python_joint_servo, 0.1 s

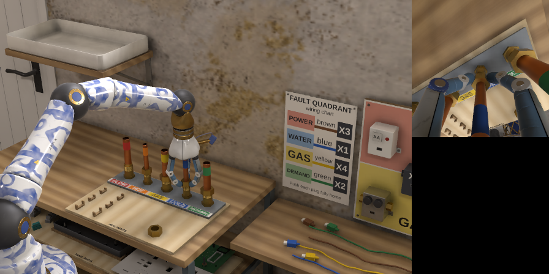R joints -16 54 -44 69 37 70 124, 635 -73 72, 1 0 -100, -88 -48 -1, 25, tips 0 -20 147, 18 10 146, -17 10 147. Torso joints 524. Base. Camera -629 -1033 994, 74 51 -44, 56 -83 -2
arm.servo_j([-0.272, 0.935, -0.764, 1.206, 0.640, 1.225, 2.159])
arm.gripper.move(0.025)
arm.move_thumb(0.000, -0.020, 0.147)
arm.move_index(0.018, 0.010, 0.146)
arm.move_middle(-0.017, 0.010, 0.147)
torso.move(0.524)
base.move(0.000, 0.000, 0.000)

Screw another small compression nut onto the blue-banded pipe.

arm.servo_j([-0.274, 0.936, -0.768, 1.204, 0.642, 1.229, 2.179])
arm.gripper.move(0.027)
arm.move_thumb(0.000, -0.022, 0.146)
arm.move_index(0.019, 0.011, 0.146)
arm.move_middle(-0.018, 0.011, 0.146)
